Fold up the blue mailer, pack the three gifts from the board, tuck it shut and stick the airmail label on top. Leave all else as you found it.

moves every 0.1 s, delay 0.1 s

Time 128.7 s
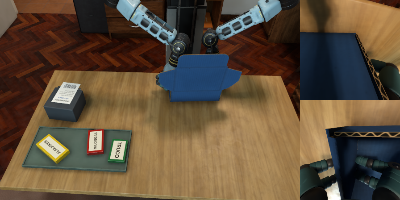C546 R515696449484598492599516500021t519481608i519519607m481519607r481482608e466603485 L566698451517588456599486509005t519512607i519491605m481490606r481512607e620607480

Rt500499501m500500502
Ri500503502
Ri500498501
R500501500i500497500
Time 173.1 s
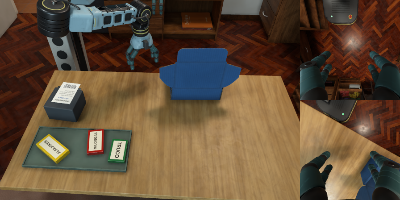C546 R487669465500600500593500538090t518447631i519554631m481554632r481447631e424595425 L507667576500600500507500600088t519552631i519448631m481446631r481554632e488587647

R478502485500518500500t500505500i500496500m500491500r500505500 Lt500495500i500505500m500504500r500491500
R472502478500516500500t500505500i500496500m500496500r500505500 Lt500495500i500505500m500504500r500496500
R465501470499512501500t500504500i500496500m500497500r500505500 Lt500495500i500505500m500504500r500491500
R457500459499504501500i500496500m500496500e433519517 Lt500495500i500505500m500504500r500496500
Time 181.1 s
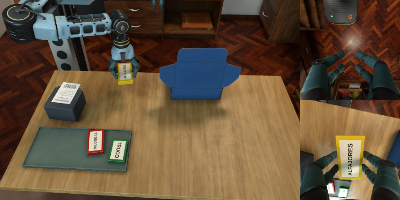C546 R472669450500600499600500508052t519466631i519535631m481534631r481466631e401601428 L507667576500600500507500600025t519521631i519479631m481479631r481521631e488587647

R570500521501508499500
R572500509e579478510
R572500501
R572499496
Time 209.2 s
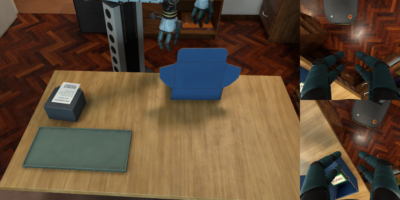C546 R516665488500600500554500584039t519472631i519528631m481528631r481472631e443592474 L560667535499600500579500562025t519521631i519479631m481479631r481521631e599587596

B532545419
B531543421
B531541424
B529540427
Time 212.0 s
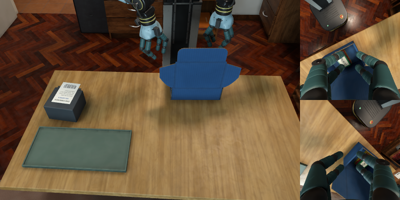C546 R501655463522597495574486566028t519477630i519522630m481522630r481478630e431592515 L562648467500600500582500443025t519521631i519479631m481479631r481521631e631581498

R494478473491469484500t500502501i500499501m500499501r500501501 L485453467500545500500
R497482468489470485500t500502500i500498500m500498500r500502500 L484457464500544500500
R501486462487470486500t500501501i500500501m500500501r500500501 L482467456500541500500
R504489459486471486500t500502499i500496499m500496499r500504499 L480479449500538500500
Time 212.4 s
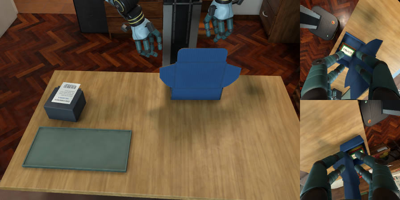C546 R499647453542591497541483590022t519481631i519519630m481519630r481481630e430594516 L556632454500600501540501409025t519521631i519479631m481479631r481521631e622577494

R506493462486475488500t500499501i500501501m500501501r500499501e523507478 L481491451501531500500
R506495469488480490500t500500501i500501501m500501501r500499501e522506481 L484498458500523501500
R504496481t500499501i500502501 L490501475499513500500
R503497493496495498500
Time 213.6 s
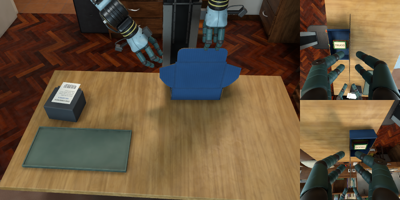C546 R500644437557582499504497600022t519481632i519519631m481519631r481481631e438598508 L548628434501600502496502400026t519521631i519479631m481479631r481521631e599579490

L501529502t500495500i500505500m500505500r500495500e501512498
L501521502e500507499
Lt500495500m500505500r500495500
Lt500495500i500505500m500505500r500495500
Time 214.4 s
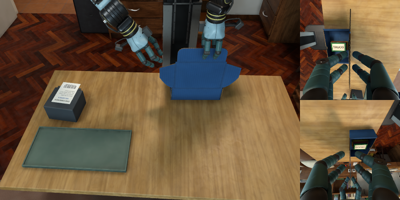C546 R500644437557582499505498600022t519481632i519519631m481519631r481481631e438598508 L548638435500600502496502400009t519512631i519487631m481487631r481513631e601583489

Lt500495500i500505500m500505500r500495500
Lt500495500i500505500m500505500r500495500
L501500502498500500500t500499499i500501499m500502499r500499499
L501500505491500500500t500494497i500510495m500511495r500490495
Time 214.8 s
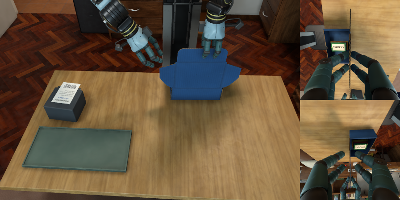C546 R500644437557582499505497600022t519481632i519519631m481519631r481481631e438598508 L548638434500600502496502400000t519508632i519491631m481491632r481508631e601583489

L501501509482500500500t500488493i500519490m500519489r500482490
L502501513474500501500t500485492i500523487m500523486r500477487
L502502515470500501500m500522487
L501504516468500501500i500521488
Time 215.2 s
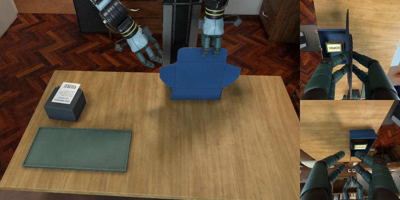C546 R500644437557582500505497600022t519481632i519519631m481519631r481481631e438598508 L548638436501599484496484401000t519507630i519493630m481493630r481507631e610581490

L501505515468501501500m500521488
L500507515468501501500i500520489e516493507
L501510513468501501500e508496504
L501512512468500501500m500519489
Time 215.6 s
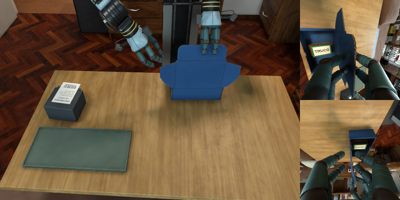C546 R500644437557582499505498600022t519481632i519519631m481519631r481481631e438598508 L548639440499585447497447415000t519507631i519494630m481494630r481508631e620577494

L501514511468500501500
L501516509468500500500i500517491m500518491r500476486
L501518506468500500500i500519490m500519489
L501519505468500500500
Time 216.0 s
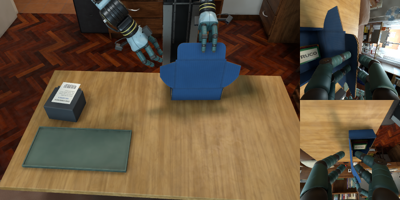C546 R500644437557582499504498600022t519481632i519519631m481519631r481481631e438598507 L548641444498557418498418443000t519509631i519495629m481495629r481509631e619578493

L500519504468500500500
L500518503467500501500
Re501500499 L500517503467501501500e475547493
L500518502470501500500e483556498
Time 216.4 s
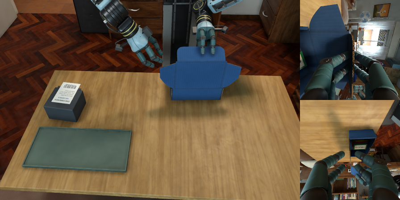C546 R500644437557582499505497600022t519481632i519519631m481519631r481481631e438598507 L548646445497521402499402479000t519508631i519495629m481495629r481508631e610588489

L500520501474500500500e490555502
L501516500482499500500i500520488m500520488r500477487e494541504
L501509501492499500500t500488494i500515491m500516491r500483491
L502500501504500499500t500496498i500506497m500506497r500494497e510503502
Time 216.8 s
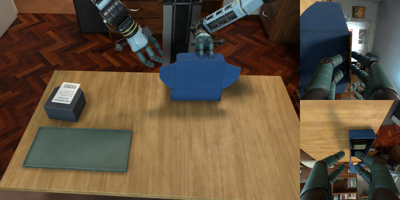C546 R500644437557582499505498600022t519481632i519519631m481519631r481481631e438598507 L548650445496488401501401512000t519508631i519495630m481495630r481508631e606606489

L502493501514500499500t500501500i500499500m500499500r500501500e520493502
L501489501519499499500t500503500i500497500m500497500r500503500e525487502
L501487500521499499500t500501500i500499500m500499500r500501500
L501486499525499499500t500502500i500498500m500498500r500502500
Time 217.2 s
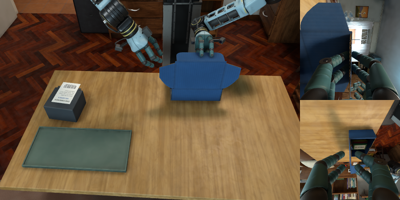C546 R500644437557582499505497600022t519481632i519519631m481519631r481481631e438598508 L548649446496499400501400501001t519511631i519493630m481493630r481511631e611605490

L501486497529500499500t500505500i500493500m500493500r500505500
L501485496533500499500t500509500i500490501m500490501r500509500
L501484498534500499500t500509500i500491501r500509500
L500479507529501500500t500504500i500494501m500494501r500504500
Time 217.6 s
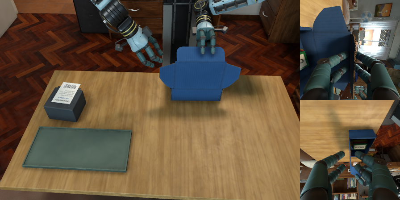C546 R500644437557582499505497600022t519481632i519519631m481519631r481481631e438598508 L548645445497533406499405467012t519516631i519488630m481488630r481516631e619596491

L503475517524501501500t500500501i500496500
L517479524521504504500t500498500m500498500r500499500
L535487525521508508500
L555500520523512513500m500499500e577498556
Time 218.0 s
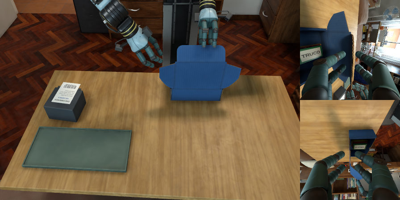C546 R500644437558582499505497600022t519481632i519519631m481519631r481481631e438598508 L550638449495561421498421439022t519520632i519482631m481482631r481520631e627589494

L566509513527514516500
L565513499531514519500
L557511482535513521500
L543508462537510521500
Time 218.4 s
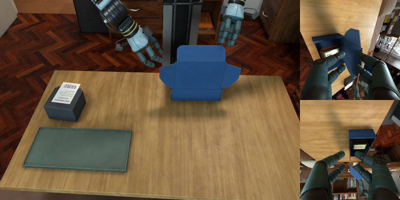C546 R501644437557582499505498600022t519481632i519519631m481519631r481481631e438598508 L570641454473581447497445417022t519519631i519481631m481481631r481519631e653589515

L529506450538508520500
L518504449535506518500
L511502458529505515500
L506501475517503510500
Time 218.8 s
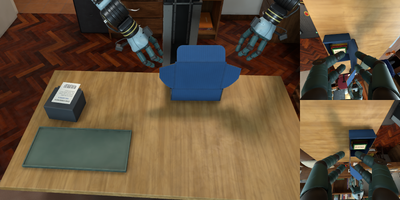C546 R501644436557582499505498600022t519481632i519519631m481519631r481481631e438598507 L582644439450586491496487401022t519519631i519481631m481481631r481519631e649592510

L502500491
hold
L501500502500500499500
hold
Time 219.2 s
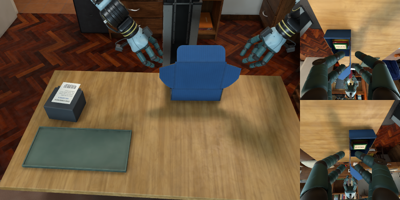C546 R501644437557582499505498600022t519481632i519519631m481519631r481481631e438598508 L583644433442581505493502400022t519519631i519481631m481481631r481519631e641595502

hold
R505507501499500500500 L494507501
R510514502 L489514502499500500500
R515521502498500500500 L484521502498500500500
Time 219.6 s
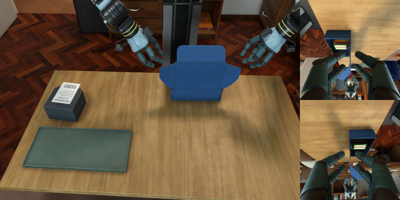C546 R501645437557582499505498600022t519481632i519519631m481519631r481481631e438598508 L583645433443582506493502400022t519519631i519481631m481481631r481519631e641595502

R516523502498501500500 L483523502498500500500e494507496
R516524502498501500500 L483523502498500500500e493508495
R515521502498501500500t500506500i500495500m500494500r500506500 L484521502498500500500t500495500i500504500m500505500r500494500e494507497
R510514502498500500500 L489514502498500500500e495506497
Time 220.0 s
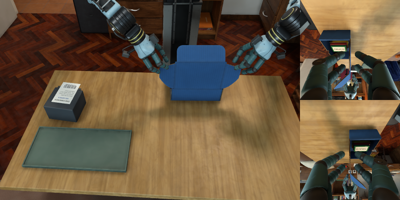C546 R506653437557582497505500600022t519481632i519519631m481519631r481481631e440602507 L577653433443582504493500400022t519519631i519481631m481481631r481519631e639598501

Rt500506500i500495500m500494500r500506500 Lt500495500m500505500r500494500e497503498
Rt500506500i500495500m500494500r500506500 Lt500495500i500504501m500505500r500494500
Rt500506500i500495500m500494500r500506500 Lt500495500i500504501m500505500r500494500
Rt500506500i500495500m500494500r500506500 Lt500495500i500504500m500505500r500494500
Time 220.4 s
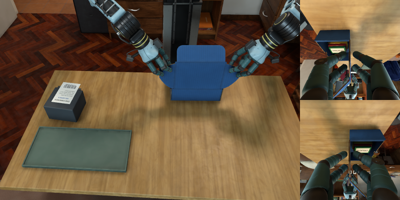C546 R509656437557582496505501600010t518487632i519514631m481513631r481487631e441603506 L574656433443582503493499400012t519513631i519485631m481486631r481513631e638599500

Rt500506500i500495500m500494500r500506500 Lt500495500i500506500m500505500r500494500
Ri500495500m500494500r500505500 Lt500495500i500506500m500505500r500495500
Rt500501499i500497500m500499499r500501499 Lt500495500i500505500m500500499
Rt500507496i500491496m500490495r500510495 Lt500499500i500502499m500503499r500497499
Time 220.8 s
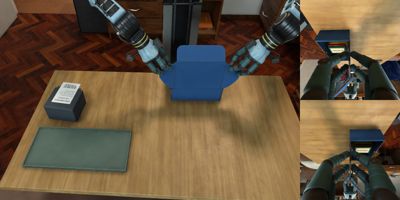C546 R509656437557582496505501600000t518493632i519509632m481508632r481492632e441603506 L574656433443582503493499400001t519507631i519490631m481491632r481507632e638599500

Rt500513493i500482491m500481490r500519490 Lt500494497i500511495m500512495r500488494
Rt500517491i500476486m500475486r500525486 Lt500489493i500520489m500521489r500480488
R500499502500502500500m500476486r500524486 L500500502500499500500t500485491i500524486m500525486r500476485
R500499505499509500500 L500499505499491500500
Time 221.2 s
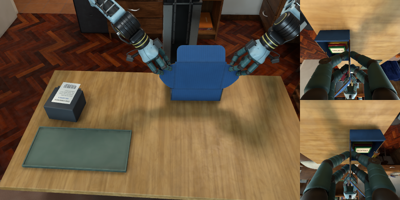C546 R509656437557582496505501600000t518494631i519508631m481507631r481493631e441603506 L574656433443582503493499400000t519505630i519492631m481492631r481506631e638599500

R500499508499517500500 L500499509499483500500
R501499512499524500500e481491514 L499499512499476501500
R502499513498528499500 L499500513499472501500
R503500514498529499500 L498500514498470501500
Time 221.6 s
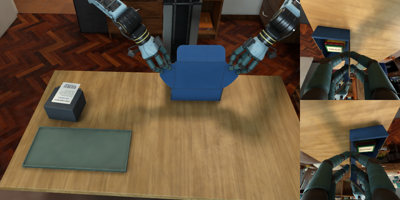C546 R509656439555582483526503596000t518494631i519507631m481507631r481494631e436602510 L574656435443582490514498401000t519505630i519492631m481492631r481505631e644598505

R504500514498530499500e491493508 L496500514498470501500e516487517
R506500513499530498500e493491507 L495500514498470501500e510486512
R507500512499530498500 L494500513499470502500e507488508
R508501512498530498500 L493501512499470502500e504490505
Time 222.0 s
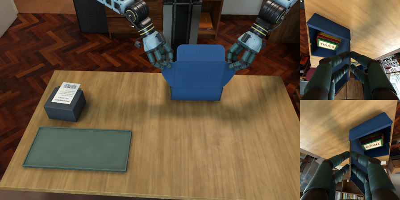C546 R511657443546581462559505581000t518494631i519507631m481507631r481494631e431598515 L573657439451581468549495413000t519506630i519492630m481492631r481505631e650594511

R509501511498530498500 L492501512498470503500
R509502511497530497500 L491502512497470503500
R510502510496530497500 L490502511497470503500
R510502510496530497500 L490502510496470503500
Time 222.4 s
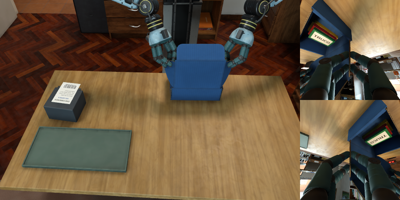C546 R513657446531578446584505554000t518494631i519507631m481507631r481494631e431598514 L571657443463578450577495436000t519506630i519493630m481492631r481505631e652592513

R511503509495529497500 L489503509495470504500
R511503509493529496500 L489504509493470504500
R511505510491529496500 L489505510492470505500
R511507512488527495500 L489507512489472505500
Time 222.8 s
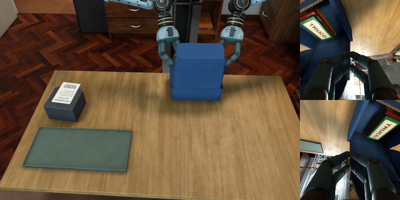C546 R517658449512573433598504522000t518494631i519507631m481507631r481494631e437603509 L568658446481573435595496468000t519506630i519492630m481492631r481505631e648596509

R510510514485524495500 L490509513485475506500
R507514516480518496500e526526491 L493514516480482505500
R505518519475511497500e523526495 L496518518475489504500
R503522520472505499500 L498522520472494503500
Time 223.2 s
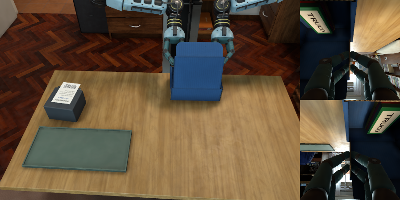C546 R519661454496558419600500494000t518494631i519507631m481507631r481494631e447611504 L566661451496558419600500495000t519506630i519492630m481492631r481505631e641604503

R502525519471502500500 L499524519470498502500e482536498
R501525517472501501500 L500525517471499501500
R500523514474500501500e519533508 L500523514474500501500
R500516510483500501500e512525508 L499516510483500500500t500486493i500521488e488528505
